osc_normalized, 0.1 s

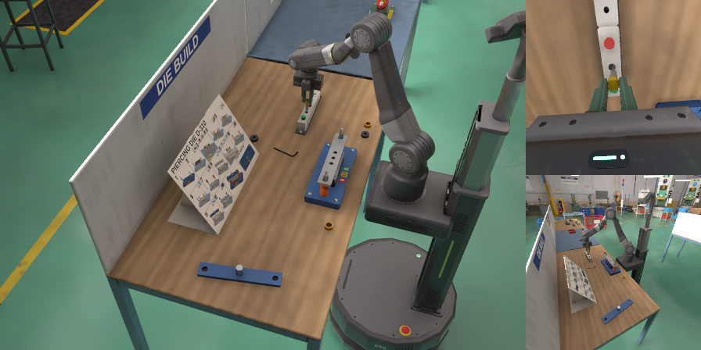R 501 -264 116, 0 0 -100, -100 0 0, 17. Base. Camera 82 1444 1493, 24 -65 -72, -95 -32 -2

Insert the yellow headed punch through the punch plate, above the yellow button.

[-0.065, 0.101, 0.043, 0.000, 0.000, 0.000, 1.00, 0.000, 0.000, 0.000]
